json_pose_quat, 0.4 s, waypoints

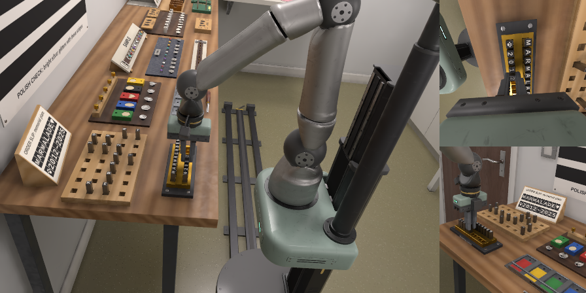R 362 3 56, 0 0 -100, 100 -1 0, 11. Base. Camera 351 772 687, -8 -79 -60, -99 1 11
{"arm": {"position": [0.362, 0.003, 0.056], "rotation": [0.000, 0.710, 0.704, -0.001], "gripper": 0.011}, "base": [0.000, 0.000, 0.000]}

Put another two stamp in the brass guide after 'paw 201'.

{"arm": {"position": [0.362, 0.003, 0.050], "rotation": [0.002, 0.707, 0.707, 0.001], "gripper": 0.026}, "base": [0.000, -0.001, 0.000]}
